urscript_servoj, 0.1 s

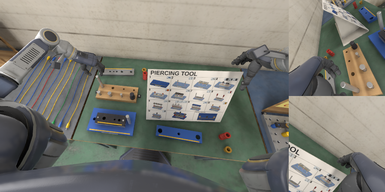R joints 70 64 -54 120 59 -101 27, 432 -300 326, 0 0 -100, 100 0 0, 96, tips 15 -12 123, 21 106 124, 4 106 125, -13 107 122, -28 104 102. L joints 69 73 -89 74 109 -75 -77, 477 330 162, 0 0 -100, -26 97 0, 42, tips 15 -18 125, 24 -75 126, 6 -75 125, -10 -40 66, -21 -39 60. Torso joints 711. Base. Head 8 62. Camera 97 9 693, 46 7 -88, 14 -99 0
servoj([1.2226, 1.1089, -0.9409, 2.0942, 1.0219, -1.7638, 0.4717]) # right
rq_move(0) # right
set_thumb([0.015, -0.012, 0.123]) # right
set_index([0.021, 0.106, 0.124]) # right
set_middle([0.004, 0.106, 0.125]) # right
set_ring([-0.013, 0.107, 0.122]) # right
set_little([-0.028, 0.104, 0.102]) # right
servoj([1.2129, 1.2728, -1.5487, 1.2838, 1.9061, -1.3155, -1.3371]) # left
rq_move(143) # left
set_thumb([0.015, -0.018, 0.125]) # left
set_index([0.024, -0.075, 0.126]) # left
set_middle([0.006, -0.075, 0.125]) # left
set_ring([-0.010, -0.040, 0.066]) # left
set_little([-0.021, -0.039, 0.060]) # left
set_torso([0.711])
set_base([0.000, 0.000, 0.0000])
set_head([0.1394, 1.0807])

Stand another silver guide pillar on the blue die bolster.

servoj([1.2216, 1.1093, -0.9411, 2.0929, 1.0216, -1.7635, 0.4717]) # right
servoj([1.2125, 1.2681, -1.5512, 1.2826, 1.9005, -1.3110, -1.3396]) # left
rq_move(148) # left
set_thumb([0.015, -0.021, 0.125]) # left
set_index([0.024, -0.072, 0.126]) # left
set_middle([0.006, -0.073, 0.125]) # left
set_little([-0.021, -0.039, 0.059]) # left
